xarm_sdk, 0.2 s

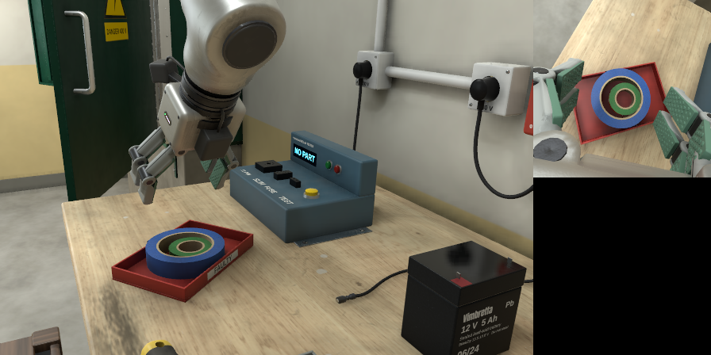R 548 279 138, -9 59 -81, 99 16 1, 88. Camera 390 -306 336, 42 85 -31, 90 -44 1
arm.set_servo_cartesian([547.6, 278.9, 138.0, 179.6, -36.3, 99.3])
arm.set_gripper_position(668)

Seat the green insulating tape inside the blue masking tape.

arm.set_servo_cartesian([548.4, 277.1, 141.3, 179.7, -36.3, 99.3])
arm.set_gripper_position(715)
